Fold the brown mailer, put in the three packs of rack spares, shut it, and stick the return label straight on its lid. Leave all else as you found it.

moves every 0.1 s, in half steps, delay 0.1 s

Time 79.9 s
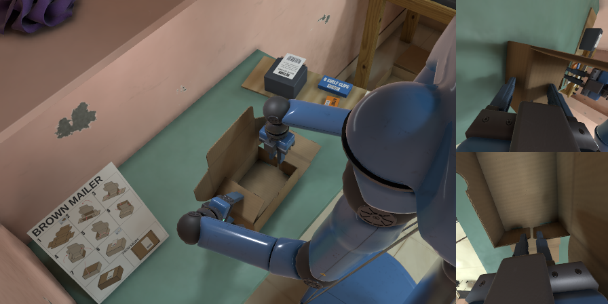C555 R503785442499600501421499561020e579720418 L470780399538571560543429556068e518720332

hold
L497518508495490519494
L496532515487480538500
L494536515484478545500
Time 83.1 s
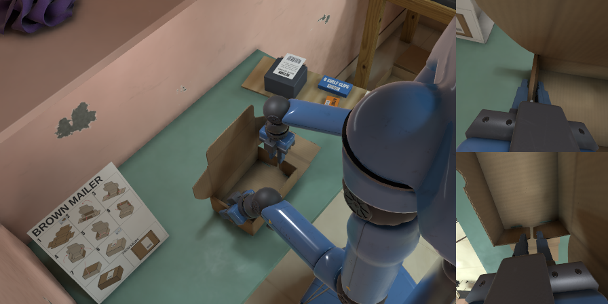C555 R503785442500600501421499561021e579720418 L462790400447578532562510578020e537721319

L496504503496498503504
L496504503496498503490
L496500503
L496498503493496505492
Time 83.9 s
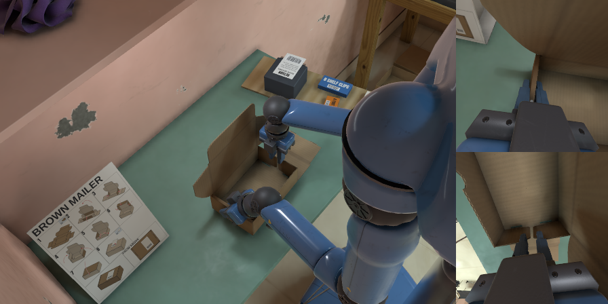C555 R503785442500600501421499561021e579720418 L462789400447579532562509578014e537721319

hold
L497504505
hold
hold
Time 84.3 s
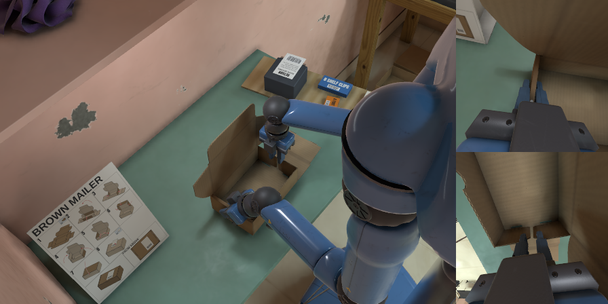C555 R503785442500600501421499561021e579720418 L462789400447579532562510578013e537721319

hold
hold
L495520505497498505508
L491534505497500505500
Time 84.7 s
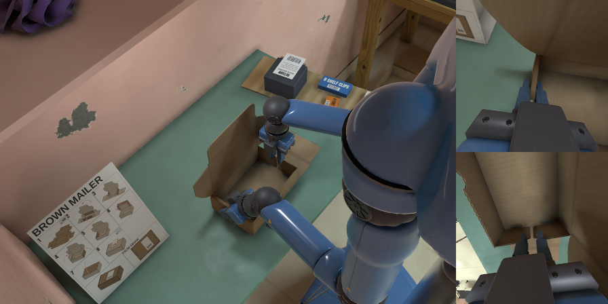C555 R503785442500600501421499561021e579720418 L462789400447579532562510578013e537721319

L491534505
L495532505
L496538503
L496538503494496503508
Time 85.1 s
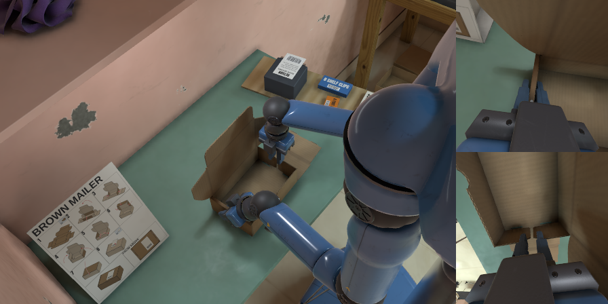C555 R503784441499600501421498561021e578719418 L461792400447578533563510577016e536721320

L496540503
R505524503 L497538505
R505512503 L497538505
R507498503 L495538505
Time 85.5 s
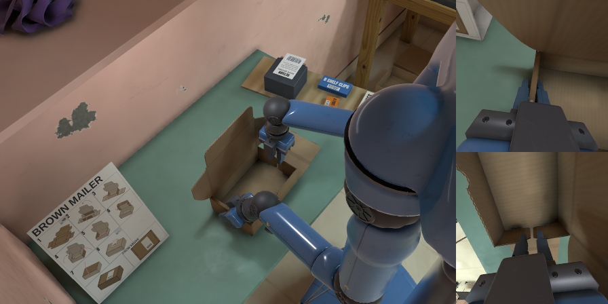C555 R503784441499600501421498561021e578719418 L461794400448579532563510577017e536721321

R519480503 L495536505
R532464510498502500497
R551472531500510500500 L494528499
R568488551500524498500 L493522497
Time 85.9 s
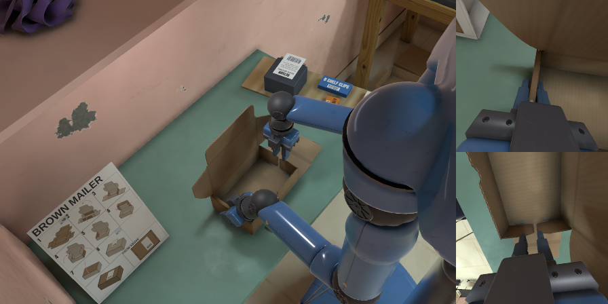C555 R507780442499600500421500561023e583720417 L462795401450580532564510577017e535722322

R563500558498552498500 L493520497
R549508560500578500497
R537514561500590498500
R529516564500592498497
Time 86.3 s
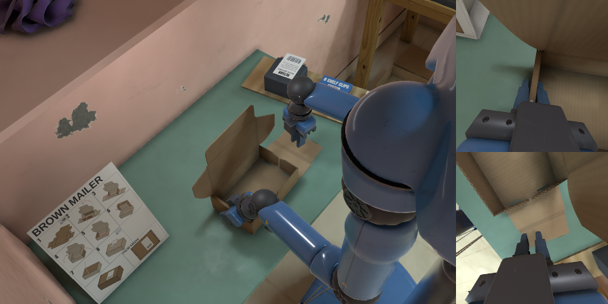C555 R521778453499600500449500586016e591722415 L461795401449580531563510577017e535722322

R522520568502592498500
R518528566502592498497
R514540557500590500500
R512552545500586500497
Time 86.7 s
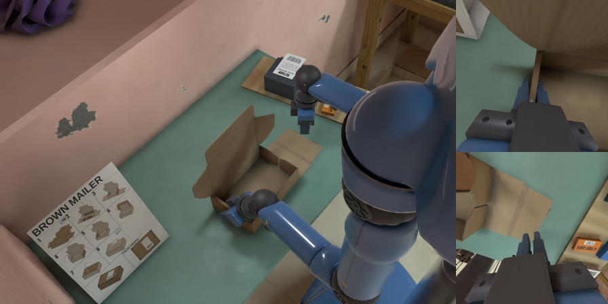C555 R527783467500600500518500598010e589721418 L461795401449580531563510577017e535722322

R507558531500562500500
R503554520500534500497
R500532512502514500500
R499512504502504500500
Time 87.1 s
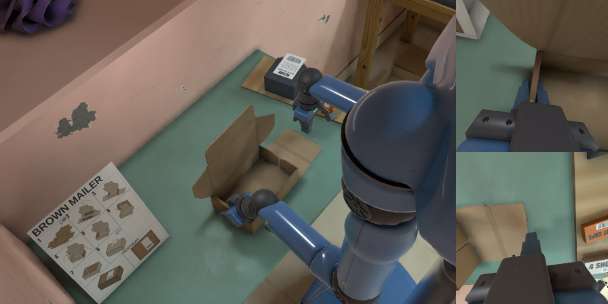C555 R529794474500600499561501579000e587721422 L461795401449580531563510577017e535722322

hold
hold
hold
R502516500502502498500
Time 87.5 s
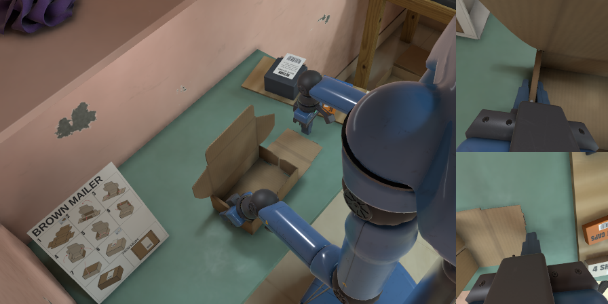C555 R529796474500600500562500578000e587721422 L461795401449580531563510577017e535722322

R506530499505504495500
R502528498503504495500
R495518497
R491510493
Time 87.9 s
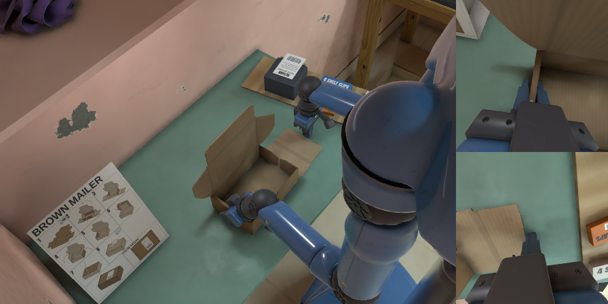C555 R530800474502600503564497577000e586721421 L461795401449580531563510577017e535722322

R488508490
R489502492496500503500
R491496493491500507500
R491492493480500517500
